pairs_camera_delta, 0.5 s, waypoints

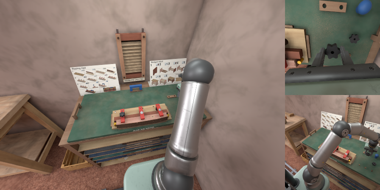R 330 3 814, 0 72 69, 94 -23 24, 40. Base. Camera 718, 0 -73 -69

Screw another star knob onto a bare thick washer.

position x=-68 y=+12 z=-28 rotation rx=-0.1 ry=-30.8 rz=-29.4 grip=-10
